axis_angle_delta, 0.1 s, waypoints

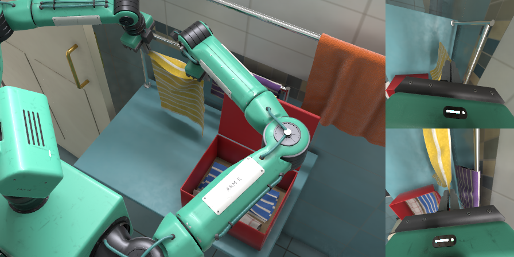R 676 -34 345, 28 0 -96, 96 0 28, 4. L 676 191 344, 28 0 -96, 96 0 28, 2. Base. Camera -87 -480 1328, 48 31 -82, 53 -85 -1

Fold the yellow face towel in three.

right position: -4.5 0.0 -4.7; rotation: -0.01 -1.00 0.03 1.0; gripper: 0.7
left position: -4.5 0.0 -4.7; rotation: 0.24 -0.92 -0.29 1.0; gripper: 0.0
base: 0.0 -0.1 0.0
